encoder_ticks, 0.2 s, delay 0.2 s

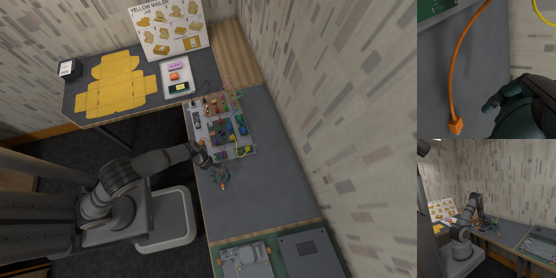R joints -7 42 19 106 91 -60 -96, 511 32 42, -9 -64 -76, 99 -16 1, 24, tips 13 15 104, 13 65 105, 5 36 62. Torso joints 532. Base. Camera 521 -132 903, -3 41 -91, 97 -21 -12
1966,2521,2265,3256,3086,1363,951,24,13,15,104,13,65,105,5,36,62,532,0,0,2048

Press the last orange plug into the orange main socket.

1964,2530,2261,3257,3074,1367,963,23,13,16,104,13,64,105,5,36,62,532,0,0,2048
